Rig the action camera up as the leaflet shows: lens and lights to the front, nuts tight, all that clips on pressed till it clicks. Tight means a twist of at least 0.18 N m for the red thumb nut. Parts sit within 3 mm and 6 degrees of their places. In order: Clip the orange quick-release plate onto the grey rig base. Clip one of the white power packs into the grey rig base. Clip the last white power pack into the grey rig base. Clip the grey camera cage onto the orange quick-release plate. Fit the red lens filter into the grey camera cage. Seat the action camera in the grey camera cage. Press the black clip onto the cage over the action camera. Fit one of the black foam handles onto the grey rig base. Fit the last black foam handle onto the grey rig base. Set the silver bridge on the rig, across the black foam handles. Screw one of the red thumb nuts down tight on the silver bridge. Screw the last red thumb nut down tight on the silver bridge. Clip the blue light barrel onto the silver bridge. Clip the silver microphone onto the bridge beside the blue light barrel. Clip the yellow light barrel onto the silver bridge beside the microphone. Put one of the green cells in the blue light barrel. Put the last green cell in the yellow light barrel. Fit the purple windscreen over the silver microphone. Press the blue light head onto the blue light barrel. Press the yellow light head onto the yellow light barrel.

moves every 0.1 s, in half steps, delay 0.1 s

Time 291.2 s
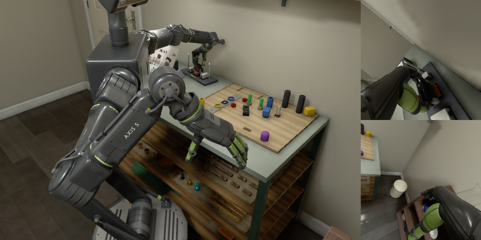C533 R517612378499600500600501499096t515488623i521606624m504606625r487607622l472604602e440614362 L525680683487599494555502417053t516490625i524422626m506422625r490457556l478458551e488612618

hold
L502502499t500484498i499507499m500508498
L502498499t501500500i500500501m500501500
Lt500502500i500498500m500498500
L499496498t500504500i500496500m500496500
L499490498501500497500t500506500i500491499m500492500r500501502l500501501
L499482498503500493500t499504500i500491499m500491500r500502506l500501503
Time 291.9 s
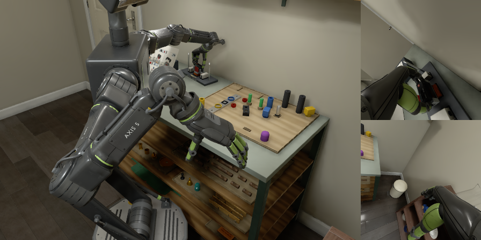C533 R517612378499600500600501499096t515488623i521606624m504606625r487607622l472604602e440614362 L526680683487599493555502417058t516492625i523419626m506419625r490457556l478458551e488612619

L496476500505500490500t499501500i500495500m501495501r500502506l500501503
L494470499506500487500t499498500i501500500m501499500r500502504l501501506
L494468499508500486500t500498500i500502500r500500504
L496468498508500486500i500501500l501501504
L496480498504500491500r500499503l500500502
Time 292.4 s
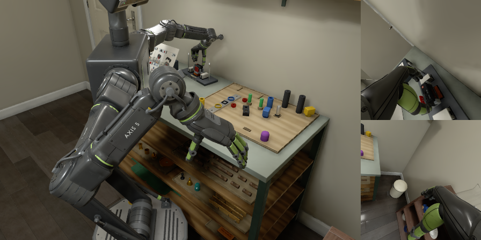C533 R517612378499600500600501499096t515488623i521606624m504606625r487607622l472604602e440614362 L526674683496600498555501417068t515495625i524412625m507412625r490460563l479460557e477607624

Lr500500502l500501501
L500498500
hold
L501494497t500506500i500494500m500493500
L500476496t500509500i500491500m500490500
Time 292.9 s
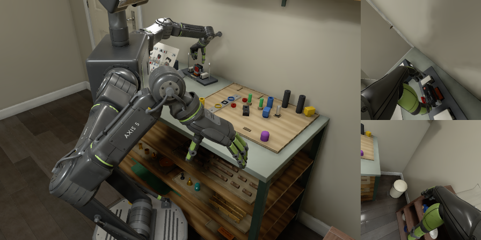C533 R517612378499600500600501499096t515488623i521606624m504606625r487607622l472604602e440614362 L525672683500600500555500417067t515494625i524412625m507412625r490460566l479461559e474606625

L500454488500506500500
L504442469500528500500
L507438448500552500500
L508436434500564500500
L509436428500568500500
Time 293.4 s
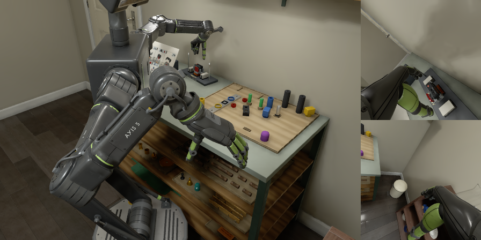C533 R517612378499600500600501499096t515488623i521606624m504606625r487607622l472604602e440614362 L527660677500600500537500407085t515504624i524403625m507403625r490460566l479461559e463603627

L509438428498568501500
L512438429498566501500
L513440430497564499500
L511444434497562499500
L509454447498552501500e475508497
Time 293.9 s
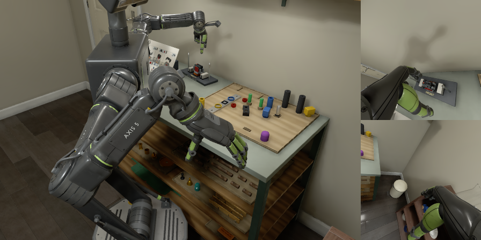C533 R517612378499600500600501499096t515488623i521606624m504606625r487607622l472604602e440614362 L530642655500600500469500405085t515504624i524403625m507403625r490460566l479461559e444601628

Re503502501 L507466462500536500500e487510499
L504482481499518498500
hold
hold
hold
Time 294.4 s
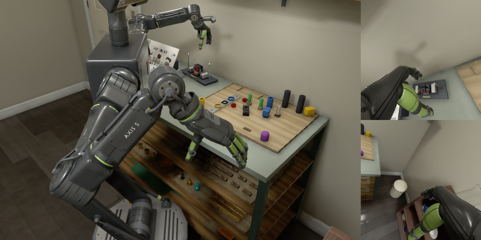C533 R517612378499600500600501499096t515488623i521606624m504606625r487607622l472604602e440615362 L531636648500600500448500414085t515504624i524403625m507403625r490460566l479461559e442603628

hold
hold
L502498499
hold
hold
L500500500
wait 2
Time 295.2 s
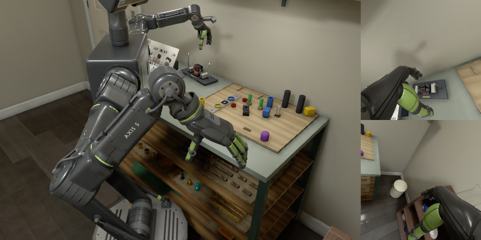C533 R517612378499600500600501499096t515488623i521606624m504606625r487607622l472604602e440615362 L531636649500600499449500414085t515504624i524403625m507403625r490460566l479461559e442603628

B502498496
B509492482
B518485464
B526478449
B530474442
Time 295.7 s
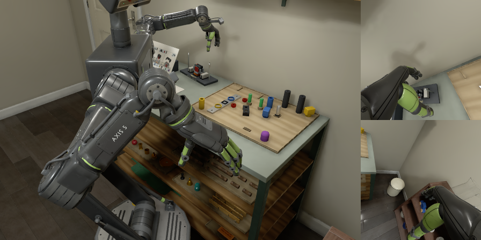C533 R512611369500600500600500491096t515488623i521606624m504606625r487607622l472604602e437615358 L546636638501600499443500418085t515504624i524403625m507403625r490460566l479461559e453603624

B530474442
B527477448
L491498505500500500500 B520483461
B510491479
hold
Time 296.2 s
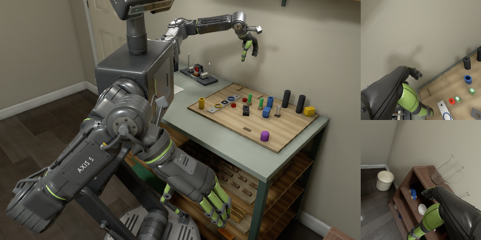C533 R502613343499600501596501473096t515488623i521606624m504606625r487607622l472604602e424615348 L586636600499600500428500430085t515504624i524403625m507403625r490460566l479461559e493603606

L495500512
hold
hold
hold
hold
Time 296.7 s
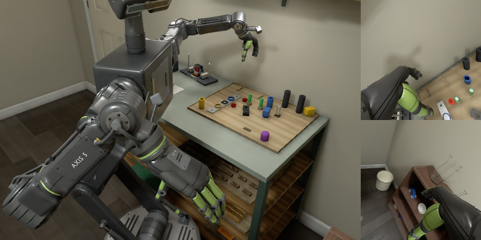C533 R501612344499600500596501473096t515488623i521606624m504606625r487607622l472604602e423615348 L585636602500600499428500431085t515504624i524403625m507403625r490460566l479461559e494603605

hold
hold
hold
L500502500500502500500
L501512490500518500500
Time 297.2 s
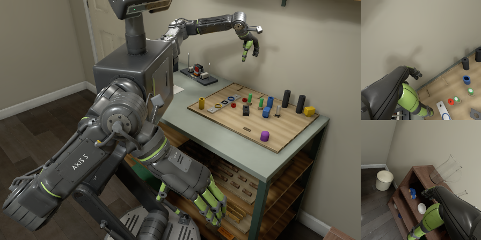C533 R501612344499600500596501473096t515488623i521606624m504606625r487607622l472604602e423615348 L585636601500600500428500431085t515504624i524403625m507403625r490460566l479461559e495603605

L499526480500538503500
L496536475499556501500
L493542469499568501500
L493546466500574500500
L494548465499576499500e477508501
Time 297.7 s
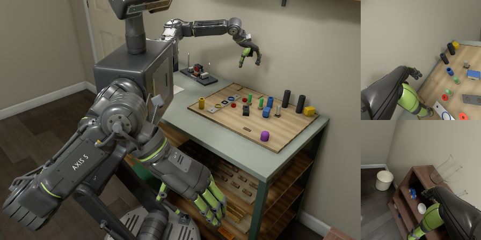C533 R501612344499600500596501473096t515488623i521606624m504606625r487607622l472604602e423615348 L584645595498600500405498470085t515504624i524403625m507403625r490460566l479461559e489603605

L494548465497576500500e489510500
L494548465499576499500e504510498
L496546463499576499500
L497546465499576499500
L496548463497576500500
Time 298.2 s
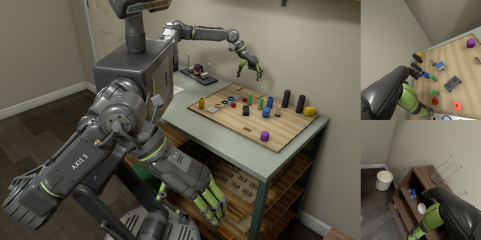C533 R501612344499600500596501473096t515488623i521606624m504606625r487607622l472604602e423614348 L583658585498600500409499540085t515504624i524403625m507403625r490460566l479461559e487605605

L497546462499576499500
L496546463500576500500
L496546463500576500500
L496546463499578499500
L497546465499576499500
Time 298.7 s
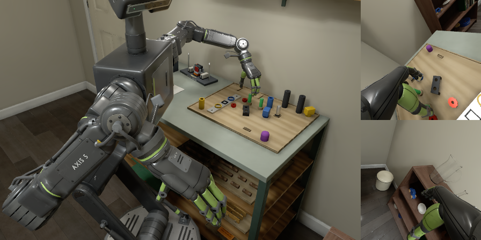C533 R501612344499600500596501473096t515488623i521606624m504606625r487607622l472604602e423614348 L581672575499600500458499591085t515504624i524403625m507403625r490460566l479461559e502603603

L497546465500574500500
L496546466500570500500
L496544475500550500500
L497538486500528500500
L497522494
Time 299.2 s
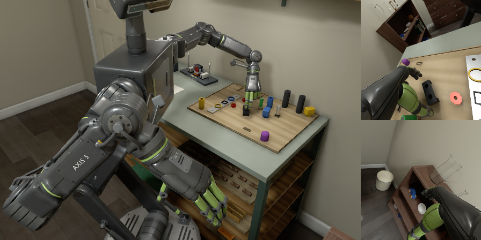C533 R501612344499600500596501473096t515488623i521606624m504606625r487607622l472604602e423614348 L581685567499600500515500599085t515504624i524403625m507403625r490460566l479461559e522604595

hold
L499498501
L499498501500500500500
hold
L500502500
L497514500
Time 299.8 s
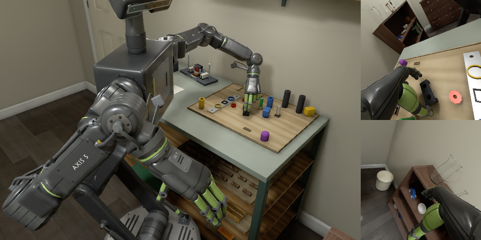C533 R501612344499600500596501473096t515488623i521606624m504606625r487607622l472604602e423614348 L581687567499600500518500598085t515504624i524403625m507403625r490460566l479461559e524604593

L496528499499502499500
L497532500
L500528500t500495500i500506500m500506500
L499516499t500488500i500512500m500512500
Li500512500m500512500
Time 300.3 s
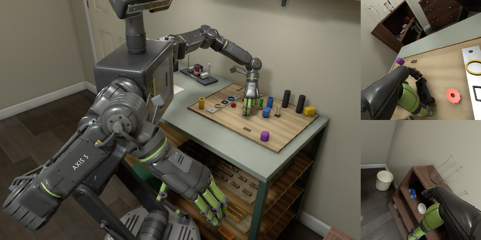C533 R501612344499600500596501473096t515488623i521606624m504606625r487607622l472604602e423614348 L580693567499600499518501598083t515503625i524404625m507404625r490460566l479461559e526607592

Lt500490500i500504500m500506500
Lt500491500i500503500r500500499
Lt501474499i499511500m499510499r500500497l500499498
Lt503460494i498520499m499519497l501500497
Lt503460493m499520496r500500497l501499497
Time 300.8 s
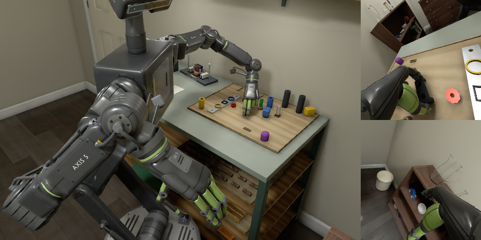C533 R501612344499600500596501473096t515488623i521606624m504606625r487607622l472604602e423614348 L580694567499600499518501598067t515494625i524412625m507412625r490460565l479461559e526607592

L499494501t503458491i499523497m500522495r500500497l501499498
L499470504l500500498
L495446512500494500500r500500497l500500498
L483444533500468500500i498522498l500500498
L470456559500440500500m499521496r500500497l500499498
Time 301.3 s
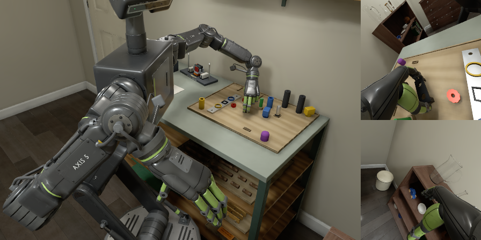C533 R501612344499600500596501473096t515488623i521606624m504606625r487607622l472604602e423614348 L580688568499600499517501599065t515494625i524413625m507413625r491460560l479460555e523605594

L462464574500426500500
L461470578500424500500r499499498l500499498
L462472577500424500500e385502524
L461472578500422500500
L462472577500424500500r500499499l500499499
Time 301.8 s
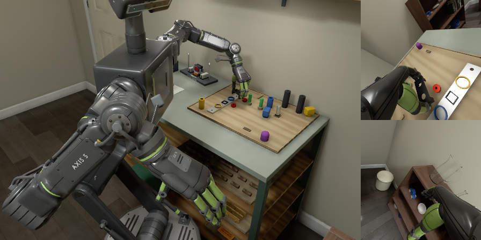C533 R501612344499600500596501473096t515488623i521606624m504606625r487607622l472604602e423615348 L571679587499600499453500588065t515493625i523413625m506413625r490459557l479459552e494603605

L462472579500422500500
L463472578501422499500
L463470578501424499500r500498499
L465470576500424500500
L463472578500422500500
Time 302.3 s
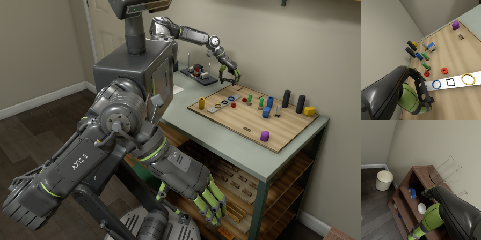C533 R501612344499600500596501473096t515488623i521606624m504606625r487607622l472604602e423615348 L560671609501600500406501534065t515493625i523413625m506413625r490458556l478458551e470598605

L463472575500424500500
L463472575500424500500
L468474573500426500500
L470474568500430500500
L471476566499432499500e533436482
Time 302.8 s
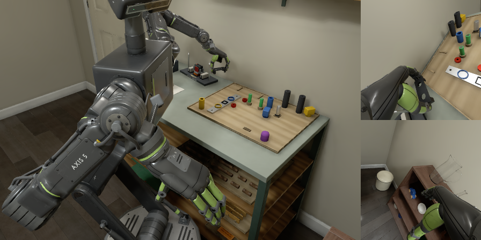C533 R501612344499600500596501473096t515488623i521606624m504606625r487607622l472604602e423615348 L550664630500600500407500463065t515493625i523413625m506413625r490457556l478458551e466577600

L470476568499432499500e518468489
L467474571500430500500e511484494
L463472575500426500500
L463472578500422500500
L463472578500422500500
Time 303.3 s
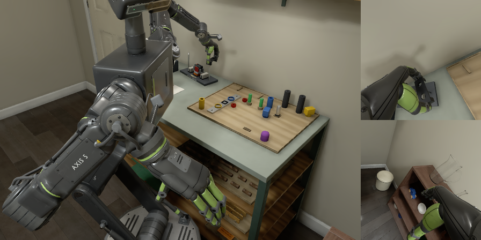C533 R501612344499600500596501473096t515488623i521606624m504606625r487607622l472604602e423615348 L541657649501600499448500414065t515493625i523413625m506413625r490457556l478458551e472567597

L465472576500422500500
L465474576499422501500
L465478574499422501500
L469488566500424500500
L474508558500432500500
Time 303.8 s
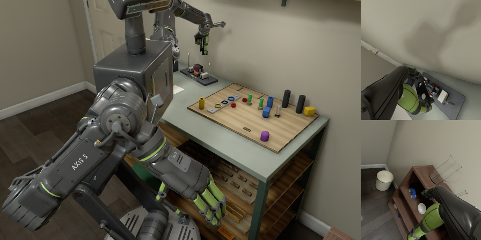C533 R501612344499600500596501473096t515488623i521606624m504606625r487607622l472604602e423615348 L531650671501600499520499402065t515493625i523413625m506413625r490457556l478458551e482571600

L478532548499450501500
L484556535500470503500
L492574517501486501500
L500578506
L500566500
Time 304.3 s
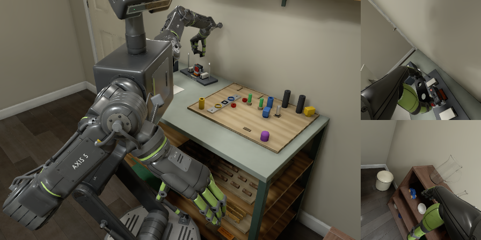C533 R501612344499600500596501473096t515488623i521606624m504606625r487607622l472604602e423615348 L525662683501600499557498418065t515493625i523413625m506413625r490457556l478458551e496588603

L501546499
L501520499
hold
hold
hold
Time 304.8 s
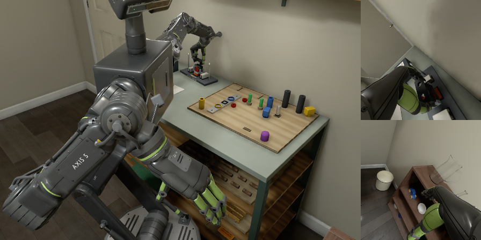C533 R501612344499600500596501473096t515488623i521606624m504606625r487607622l472604602e423615348 L525672683501600499557499418065t515493625i523413625m506413625r490457556l478458551e499595603

hold
Lt502458491
L501496496
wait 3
L499504499
L497510497
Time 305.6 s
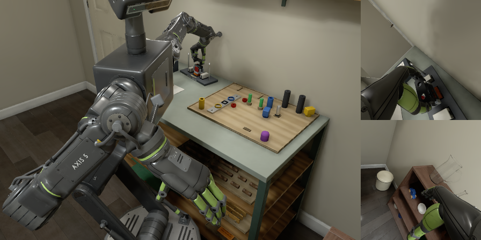C533 R501612344499600500596501473096t515488623i521606624m504606625r487607622l472604602e423615348 L525672683501600499557499418065t515493625i523413625m506413625r490457556l478458551e499594603

L499512499
L501510499
L501510499
L500510497
hold
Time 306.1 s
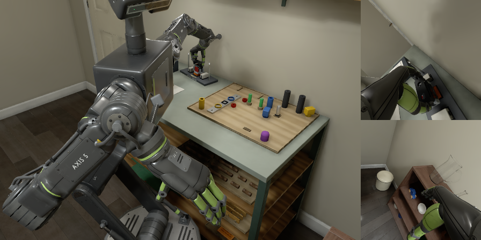C533 R501612344499600500596501473096t515488623i521606624m504606625r487607622l472604602e423615348 L525676683501600499557499418065t515493625i523413625m506413625r490457556l478458551e500596603

hold
hold
L501500499
L501506499
L501510499
L501512499
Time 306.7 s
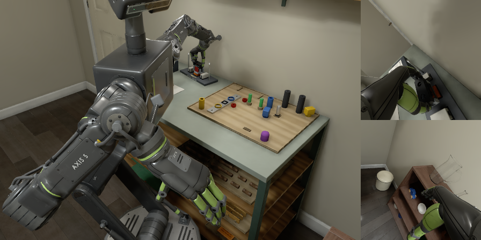C533 R501612344499600500596501473096t515488623i521606624m504606625r487607622l472604602e423615348 L525678682501600499557499418065t515493625i523413625m506413625r490457556l478458551e501597603

L501512499
L500512497
L500516497
L501522499
L503528497
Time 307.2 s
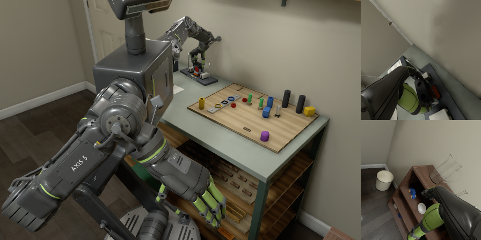C533 R501612343499600500596501473096t515488623i521606624m504606625r487607622l472604602e423615348 L525679683501600500557500418065t514494625i523414625m506413625r490457556l478458551e502599603

L503530497
L504532496
L504534496
L506534497
hold
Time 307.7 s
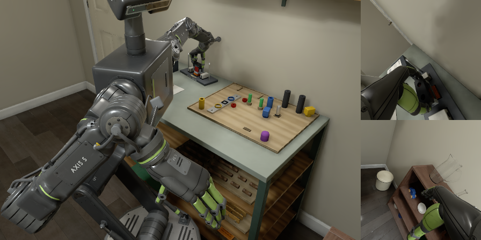C533 R501613343499600501596501473096t515488623i521606624m504606625r487607622l472604602e423614348 L525680683502600501558500418065t514495624i523415625m506414624r490457556l478458551e502600603

L504534496
hold
hold
L504516496t501477499i499510500m500509499
L504502496t500499500i500500501m500500501
L504502498499502501500t500502500i500498500m500498500
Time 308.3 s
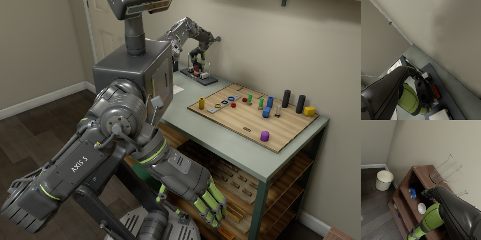C533 R501612344499600500596501473096t515488623i521606624m504606625r487607622l472604602e423614348 L525679683501600500557499418067t514496624i523414626m506414625r490457556l478458551e502599603

L503498497t500504500i500496500m500497500
L501474496t500509500i500489500m500490500r500501502l500501501
L503444494t501508500i500490500m500490500r500504503l501503503
L506412484t501503500i500494500m500493501r500501505l500501504
L513398468500502500500t501494500i500505499m500508500r500501509l501502508
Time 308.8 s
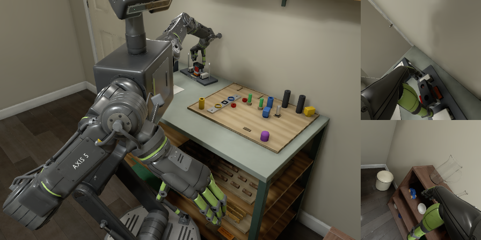C533 R501612344499600500596501473096t515488623i521606624m504606625r487607622l472604602e423615348 L525672682501600500557499418087t515506624i523403626m506404625r490459558l478460553e499595603

L525418441500516500500t500488500i500511500m500512500
L538448415499530499500t500489500i500511500m500512500
L544474396497536500500t500489500i500512500m500512500
L548492383499536501500t500489500i500511500m500505500
L552504379500536500500t500490500i500504500m500505500
